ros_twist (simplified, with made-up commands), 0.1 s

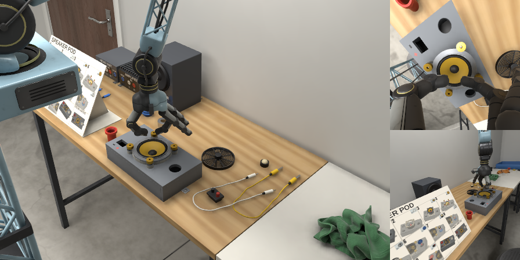R 459 43 145, 0 1 -100, 88 -48 -1, 23, tips 0 -25 158, 30 124 157, 0 22 161, -30 125 157. Base. Camera -168 -977 996, 51 64 -58, 78 -62 0

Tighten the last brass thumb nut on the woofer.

twist: {linear: {x: -0.084, y: -0.105, z: -0.010}, angular: {x: 0.00, y: 0.01, z: -0.66}}
gripper: {position: 0.023}
thumb: {thumb_x: 0.000, thumb_y: 0.000, thumb_z: 0.000}
index: {index_x: 0.000, index_y: 0.000, index_z: 0.000}
middle: {middle_x: 0.000, middle_y: 0.000, middle_z: 0.000}
ring: {ring_x: 0.000, ring_y: 0.000, ring_z: 0.000}
cmd_vel: {linear: {x: 0.000, y: 0.000}, angular: {z: 0.00}}
